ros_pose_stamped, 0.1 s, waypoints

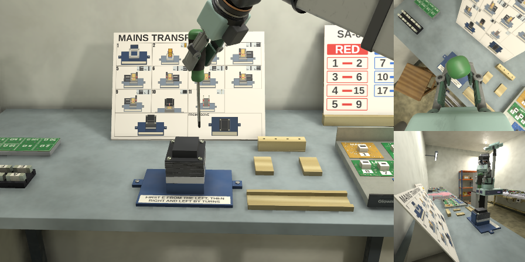R 612 -528 289, 43 -44 -79, -70 -71 1, 32. Base. Camera 566 285 505, 6 -91 -41, -100 -6 -2
pose: {position: {x: 0.6123, y: -0.5280, z: 0.2894}, orientation: {x: 0.874, y: -0.358, z: 0.301, w: 0.129}}
gripper: {position: 0.0324}
base: {forward: 0.0000, left: 0.0000, turn_left: 0.000}

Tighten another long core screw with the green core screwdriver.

pose: {position: {x: 0.6116, y: -0.5129, z: 0.2894}, orientation: {x: 0.936, y: -0.132, z: 0.324, w: 0.051}}
gripper: {position: 0.0256}
base: {forward: 0.0004, left: 0.0000, turn_left: 0.000}
